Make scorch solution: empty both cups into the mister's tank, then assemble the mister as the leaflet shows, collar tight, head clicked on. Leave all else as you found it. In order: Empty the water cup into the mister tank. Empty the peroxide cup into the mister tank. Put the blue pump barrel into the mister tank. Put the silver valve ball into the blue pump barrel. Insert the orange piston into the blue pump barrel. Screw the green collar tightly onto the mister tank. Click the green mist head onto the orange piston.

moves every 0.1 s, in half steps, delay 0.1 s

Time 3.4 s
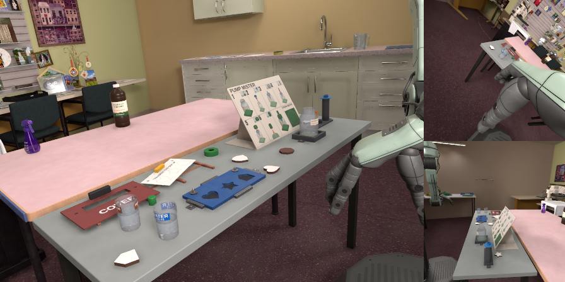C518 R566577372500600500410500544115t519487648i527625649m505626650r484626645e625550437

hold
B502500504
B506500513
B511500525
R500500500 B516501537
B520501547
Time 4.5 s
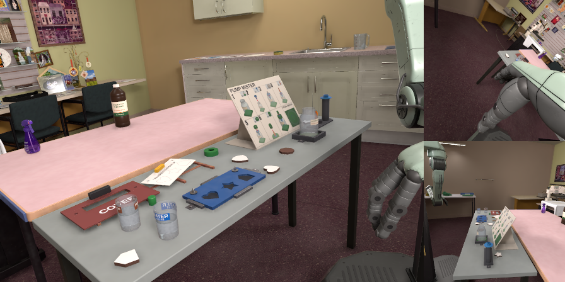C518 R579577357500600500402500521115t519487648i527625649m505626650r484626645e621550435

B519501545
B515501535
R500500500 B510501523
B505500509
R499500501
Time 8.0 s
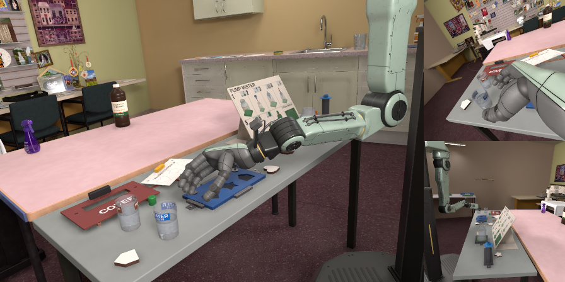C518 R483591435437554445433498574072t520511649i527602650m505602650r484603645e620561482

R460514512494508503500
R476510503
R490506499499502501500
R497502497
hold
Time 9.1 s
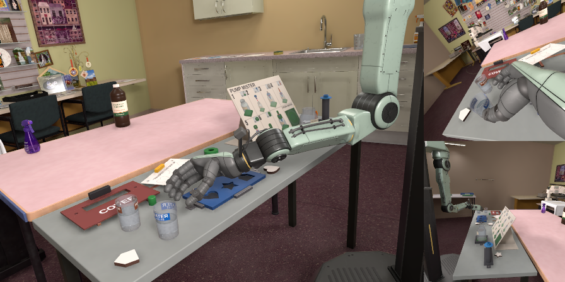C518 R475595435433550445437500578072t520511649i527602650m505602650r484603645e612561478

R474526469
R473526473
R476524479
R479520484
R487514488
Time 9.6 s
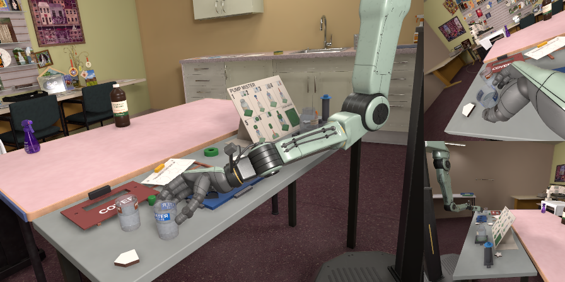C518 R468601427433550446437500578072t520511649i527602650m505602650r484603645e603560473

R493508493
hold
hold
R500500500t500501500i500499500m500498500r500498500
Rt500504500i500496500m500495500r500495500
Rm500495500r500495500
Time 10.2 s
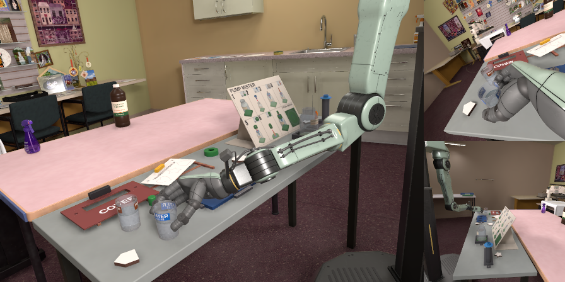C518 R466603425433550446437500578072t520511649i527602650m505602650r484602645e600559472

Rt500504500i500496500m500495500r500495500
Rt500504500i500495500m500495500r500495500
Ri500495500m500495500r500495500
Rt500503500i500495500m500495500r500495500
Rt500504500i500495500m500495500r500495500
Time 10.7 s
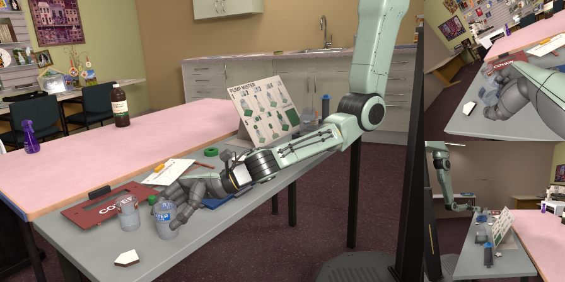C518 R466603425433550446437500578058t520517649i527594650m505593650r484594645e600559471

Rt500504500i500494500m500495500r500495500
Rt500504500i500494500m500495500r500495500
Rt499500500i500494500m500499500r500495500
Ri500494500r500495500
Rt500507499i500497499m500498499r500496500
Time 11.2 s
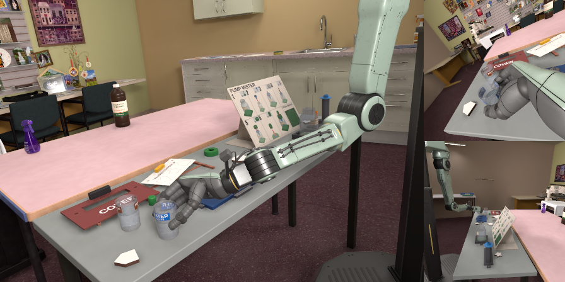C518 R466603425433550446437500578049t520519649i527587650m505588650r484586645e600559471

Rt501514498i500495499m500496499r500497500
Rt501519497i500493498m500495499
Rt501517497i500492498r500498499
Ri500490498m500494499r500497499
hold
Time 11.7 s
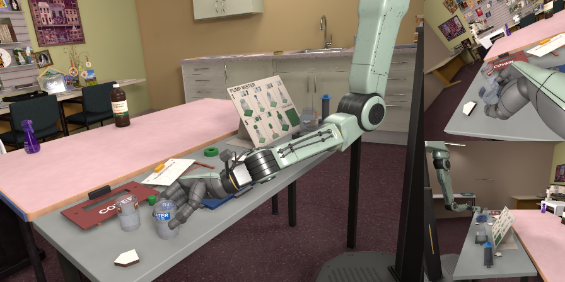C518 R466603425433550446437500578046t520522649i527586650m505587650r484582646e600559471

Rr500498500
hold
R502494504
R506488508500502500500
R514480518500506500500
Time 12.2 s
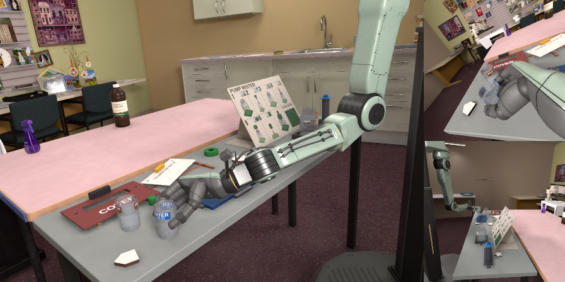C518 R466603426433551446437500578046t520521649i527586650m505587650r484582646e601560472

R520476529500510500500
R526470540500514500500
R531464549499516501500
R536460562499520501500
R539458570500524500500
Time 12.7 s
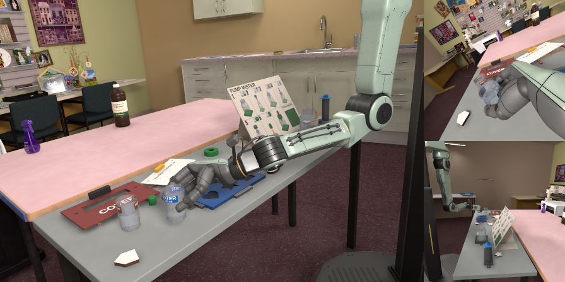C518 R472596435428550453445500584046t520521649i527586650m505587650r484582646e608561476

R539456573500524500500
R538454575501524501500
R535454575501524501500
R535452575499526501500
R534452576499526501500
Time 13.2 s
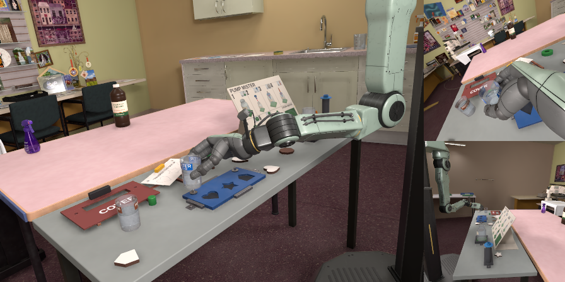C518 R482584456419551470465500594046t520521649i527586650m505587650r484582646e619561481

R534454576501524501500
R535454575501524501500
R535454575500526500500
R535454575500526500500
R535456575501526501500
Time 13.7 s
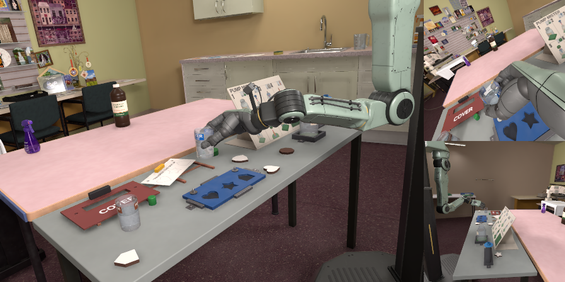C518 R492571477414550489487500599046t520521649i527586650m505587650r484582646e626561483

R536456576501526501500
R538456575500526500500
R539458576500526500500
R539460576500526500500
R541460574501526501500t500516498m500493498r500497499
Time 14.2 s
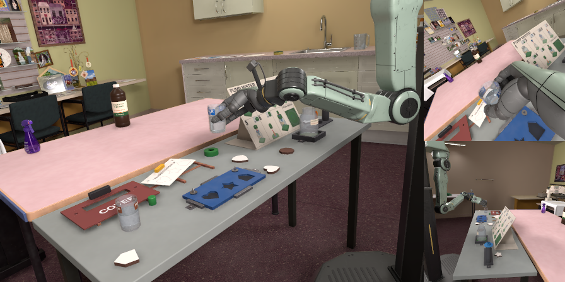C518 R503559499414550509511500599046t520521649i527586650m505587650r484582646e630560483

R543460574503526500500
R545464576501526499500
R546466574500526500500
R549466574501526501500
R552468574501526501500
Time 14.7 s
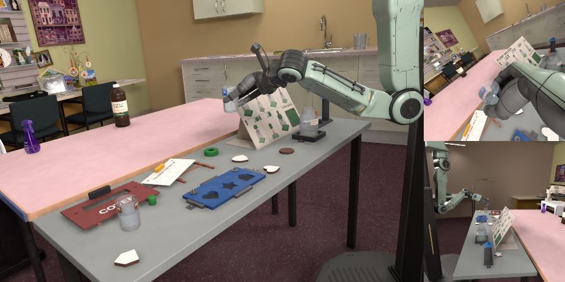C518 R515549520419551528533500594046t520521649i527585650m505586650r484581645e631560481

R553472572500526500500
R556476572501526499500
R557478571501526499500
R560482568500526500500
R563486568500528500500
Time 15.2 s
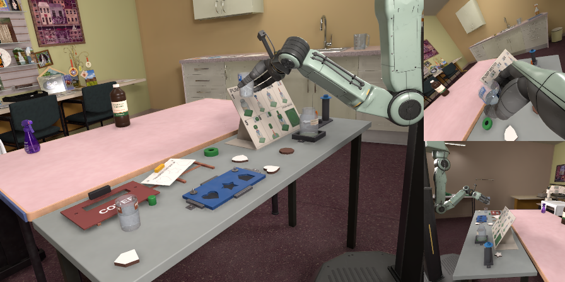C518 R531542540427551546554500584046t520521649i527585650m505586650r484581645e631560478

R567490566501528499500
R570494563501528499500
R572498560499528499500
R572504557497530497500
R573510553497532497500
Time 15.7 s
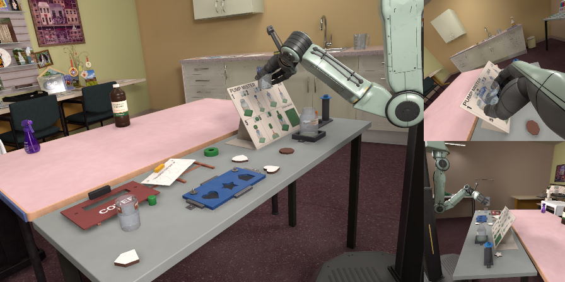C518 R550540558441552562573501569046t520521649i527585650m505586650r484581645e631560474

R576516550497532497500
R577520546498530496500
R580526540495530493500
R578530536494530492500
R577536532492528490500
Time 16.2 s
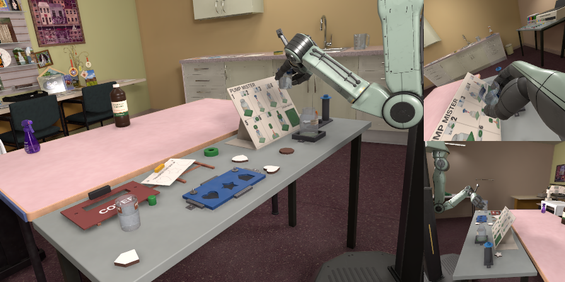C518 R572545571461556573588500547046t520521649i527585650m505586650r484581645e629560471

R576542529491526486500
R576548523488526481500
R573552518485524478500
R567558515485520475500
R564562512486518474500
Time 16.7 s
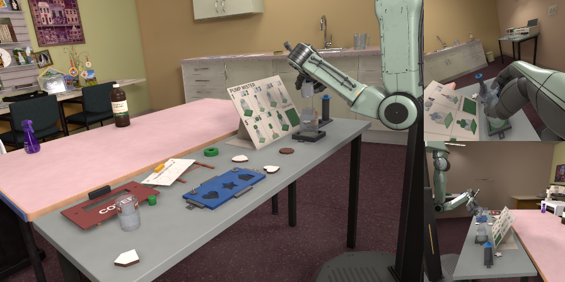C518 R594557578487567573596491525046t520521649i527585650m505586650r484581645e627560469

R554560509487516472500
R546556506487514472500
R534548504489510476500
R524540503491508481500
R513528504492506485500
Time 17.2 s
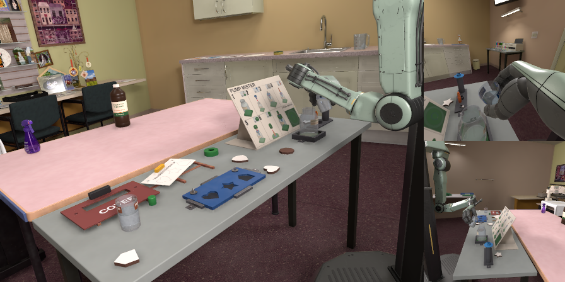C518 R608572580512575565595472515046t520521649i527585650m505586650r484581645e625560469

R506516503494504489500
R501508501495502493500
R500502500497500497500
hold
hold
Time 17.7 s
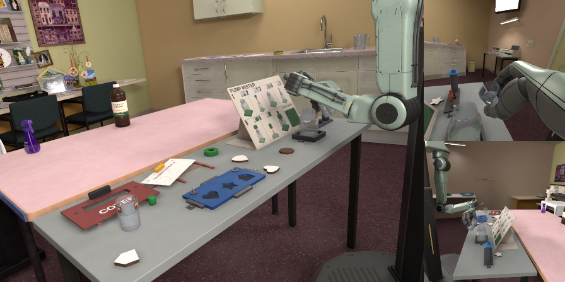C518 R612578580522577559592463514046t520521649i527585650m505586650r484581645e623560471

R497500503496498496500
R493500505491496489500
R489498506488496486500
R489498506485496484500t501518497i500490498
R489498506482496481500
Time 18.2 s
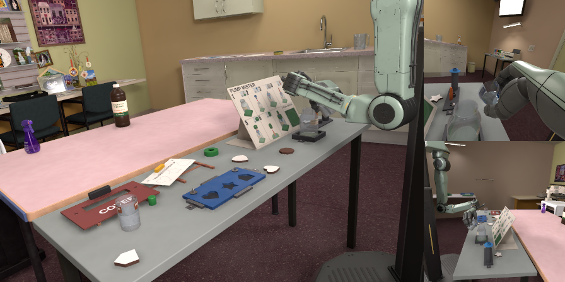C518 R610578581526579555589458518046t520521649i527585650m505586650r484581645e622561473

R490498508481496480500
R492498506481498480500
R492496506483500480500
R493496505485500484500
R496496504487500485500
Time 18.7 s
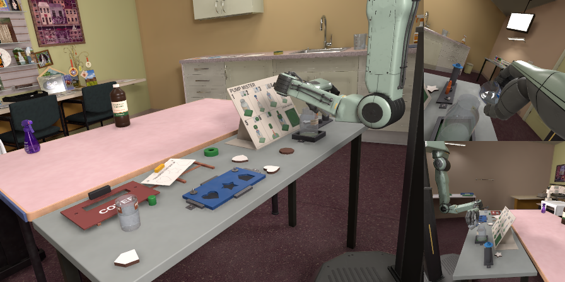C518 R609578582539581543580447528046t520521649i528585650m505586650r484581645e617561479

R497496503487500485500
R497496503488500486500
R496496502489500488500
R496496502489500488500
R496496504489500488500
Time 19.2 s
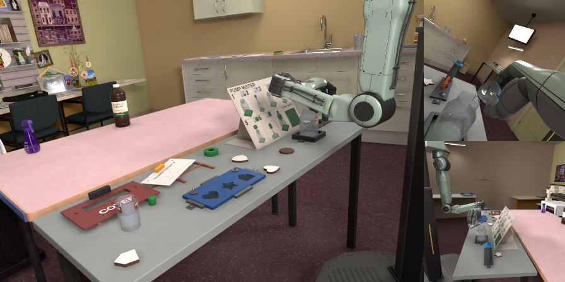C518 R608577582552580532571440536046t520521649i528585650m505586650r484581645e613561484

R496496504490500491500
R497496503490500491500
R496496502491498489500
R496498502491498489500
R497498503491500489500
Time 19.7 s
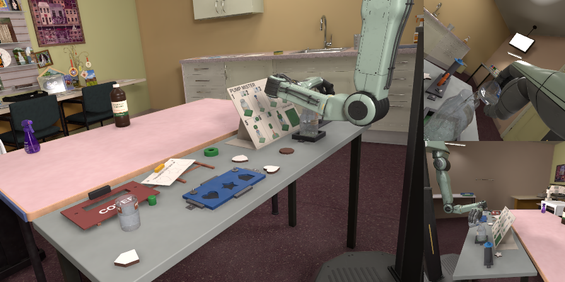C518 R607575583560576525565436542046t520521649i528585650m505586650r484581645e610561487

R497496503492500490500
R496496504491500492500
R496496504491500492500
R497498503492500490500
R496498502491500489500
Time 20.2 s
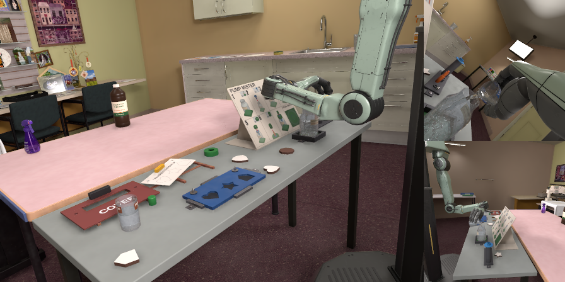C518 R607574584566572518559434548046t520521649i528585650m505586650r484581645e608560490

R496498502492500490500
R496496504492500490500
R496498504491500492500
R496498504491500492500
R497498503491500489500
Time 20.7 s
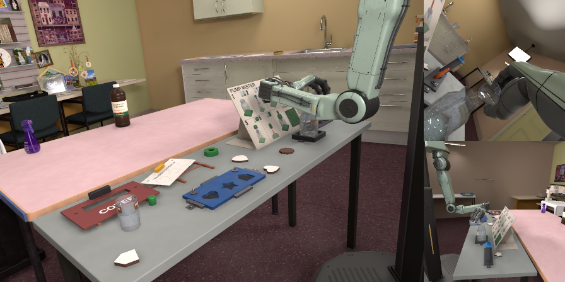C518 R606574584573567513552433553046t520521649i528585650m505586650r484581645e606560492

R494496503491500489500
R494498503491500489500
R496498504491500489500
R496498504489500488500
R493498505488500489500
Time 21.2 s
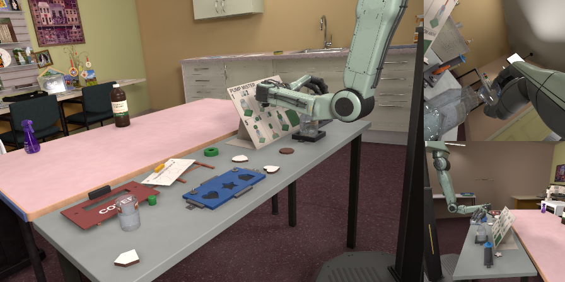C518 R605573585580560507545433559046t520521649i528585650m505586650r484581645e603559495

R492498506488500489500
R495496506489500488500
R496498504489500488500
R494498503492500490500
R494498503494500492500
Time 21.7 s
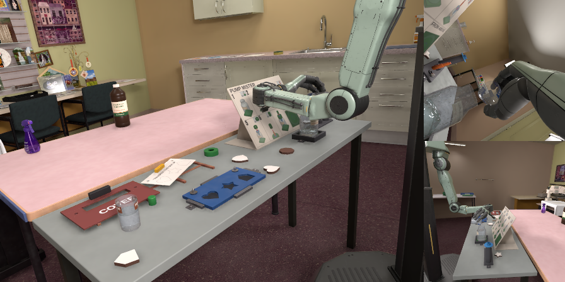C518 R604572586586551501538435566046t520521649i528585650m505586650r484581645e601558498

R497500503493500493500
R497500503494500495500
R497500503496500496500
R499500501496500496500
R499498501496500496500
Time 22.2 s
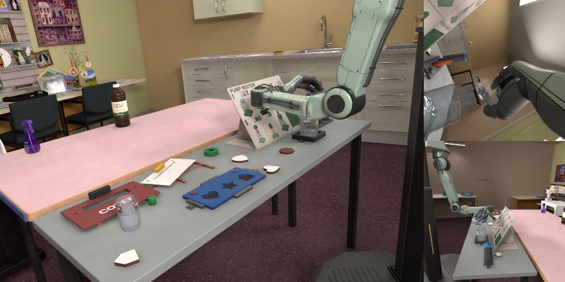C518 R603571587589545498534437570046t520521649i528585650m505586650r484581645e599558499

hold
hold
hold
hold
hold
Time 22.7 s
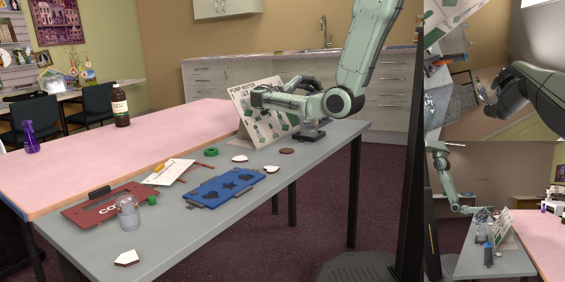C518 R603571587590544497533438571046t520521649i528585650m505586650r484581645e599557500

hold
R500500500500500497500
hold
R500500500500500500500
hold
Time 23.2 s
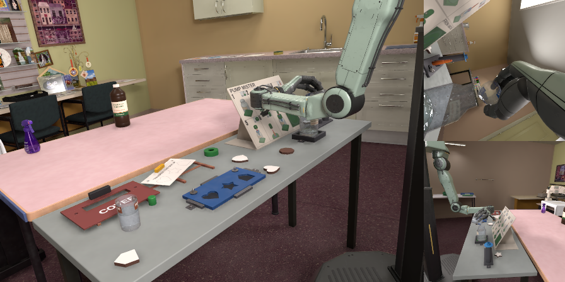C518 R603571587590542497532437571046t520521649i528585650m505586650r484581645e599557500

hold
hold
hold
hold
hold
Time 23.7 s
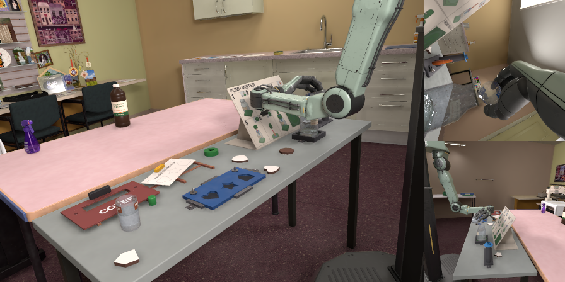C518 R603571587590543497532437571046t520521649i528585650m505586650r484581645e599557500

hold
hold
hold
hold
hold
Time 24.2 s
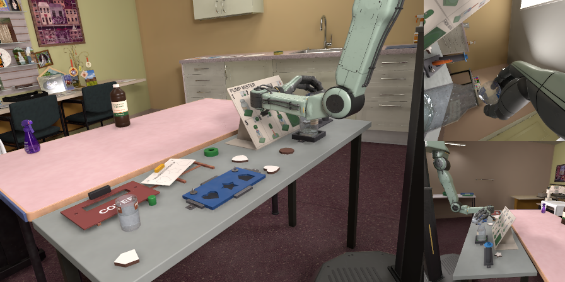C518 R603571587590543497532437571046t520521649i528585650m505586650r484581645e599557500

hold
hold
hold
hold
R503500497506500505500
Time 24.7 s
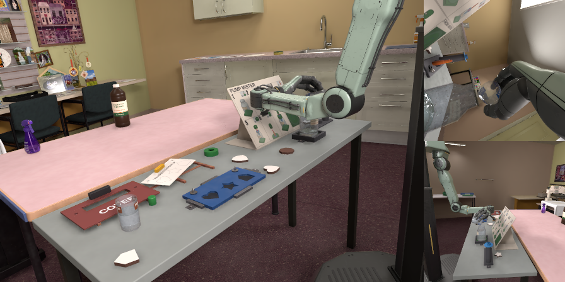C518 R603571587590543497532437571046t520521649i528585650m505586650r484581645e599557500

R505502494511500512500
R508502491516500518500
R509502490520500523500
R512500489523500526500
R512498487523500526500
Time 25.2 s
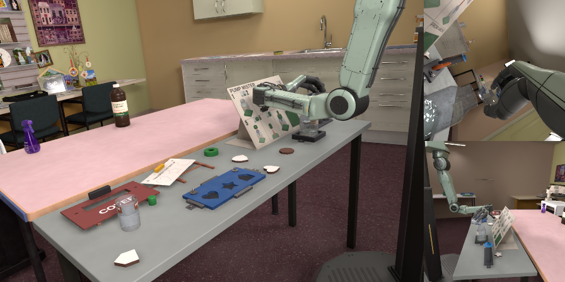C518 R604572586584554503541434563046t520521649i528585650m505586650r484581645e601558497

R506496481520498526500
R494494473517496526500
R477492460510490525500
R458492448503486524500
R442492436498480523500
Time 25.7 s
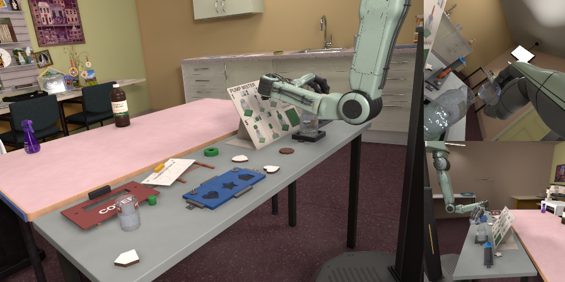C518 R604572581569571515554436554046t520521649i528585650m505586650r484581645e608560489

R430494431494476522500
R429498430493474523500
R430500431493474523500
R434500435494472522500
R437500435495470520500
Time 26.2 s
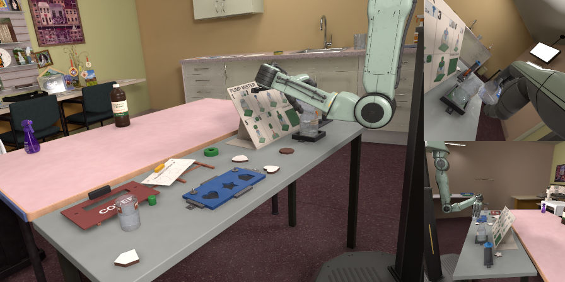C518 R585571564547584526554449567046t520521649i528585650m505586650r484581645e615561480

R439502437494470522500
R437504435493472523500
R434504432493472523500
R431506430491472525500
R430508426488474525500
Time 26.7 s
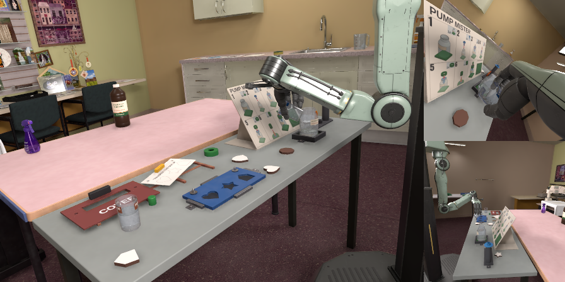C518 R565572544518593532541464584046t520521649i528585650m505586650r484581645e623561478

R428506424487476523500
R425508424487478523500
R425510424486478522500
R427510423485480519500
R430510423485482516500
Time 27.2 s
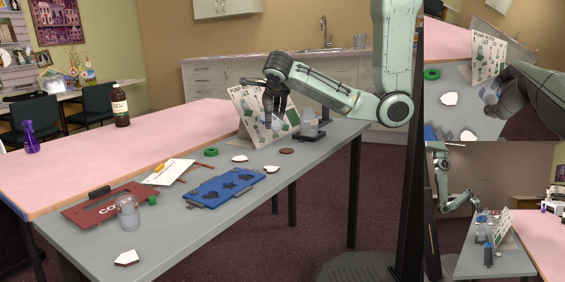C518 R544574523491597523527480594046t520521649i528585650m505586650r484581645e623561480

R428512421485482516500
R427512423487480518500
R430514423488478519500
R431514421488478522500
R432514420488476522500
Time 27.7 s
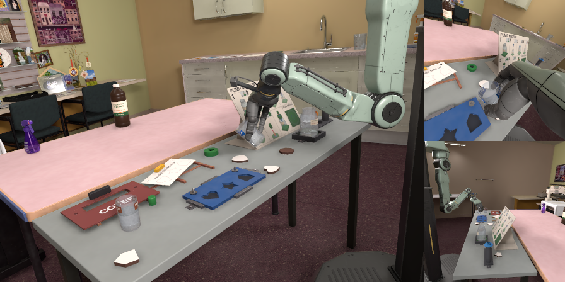C518 R524577501472596509511494599046t520521649i528585650m505586650r484581645e617561480

R432516420490474523500
R432518420491474525500
R434520418491474525500
R434520418490474523500
R434522418490474523500
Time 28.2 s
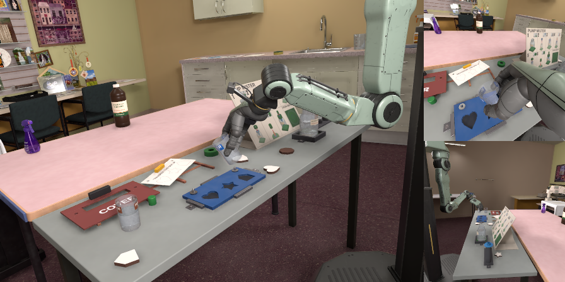C518 R505581479452588493489502599046t520521649i528585650m505586650r484581645e616561479

R435522417490474526500
R436524418490474526500
R438526417490474523500
R438528417490474523500
R439530418491476525500
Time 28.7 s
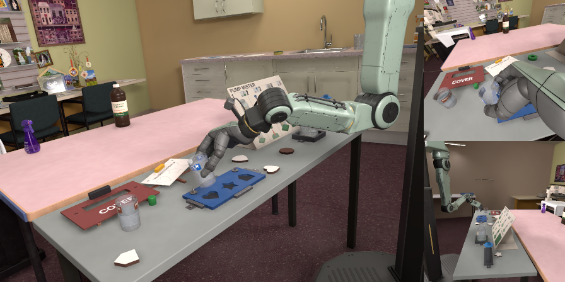C518 R486587455439574472465506593046t520521649i528585650m505586650r484581645e613561478

R441532419491476525500
R444536419491474525500
R449540425493476523500
R460544440492480517500
R469542456494484513500
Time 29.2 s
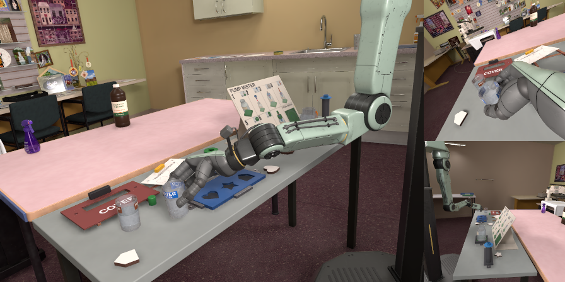C518 R470595432433557453444502583046t520521649i528585650m505586650r484581645e605560474

R482534475498490509500
R494526489499496504500
R498516496
R499508499
hold
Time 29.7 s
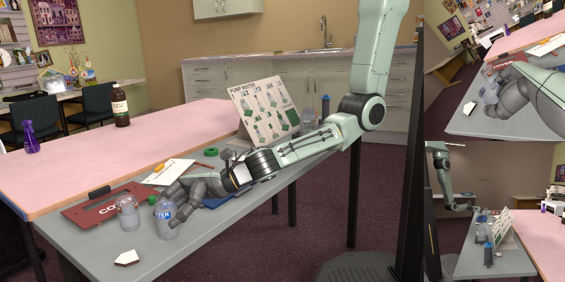C518 R466603425433550445437501578046t520521649i528585650m505586650r484581645e600559472

R499502501
hold
hold
hold
hold
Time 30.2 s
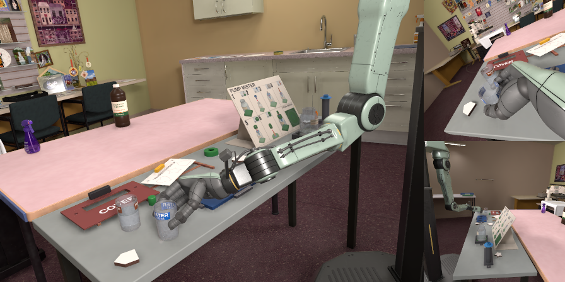C518 R466603425433550445437501578046t521521649i528585650m505586650r484580645e600559471

hold
Rt500515498i499492499m500495499r500499500
Rt500506500i500497500m500498500
Rt500499500i501500500m500501500r500501500
Ri500501500
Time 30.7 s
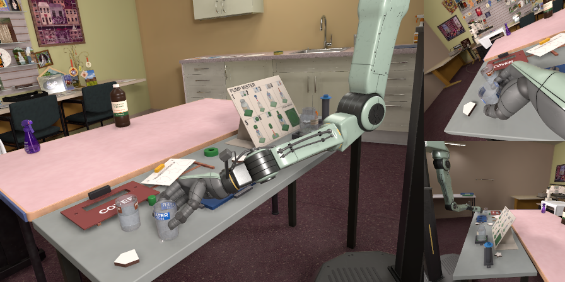C518 R466603425433550446437501578046t521521649i527585650m505586650r484580645e600559471

Rm500501500r500501500
Rt500500499i500501500m500501500r500502500
Rt500498500i500503500m500503500r500503500
Rt499495500i500508500m500507500r500508500
Rt499496500r500511500
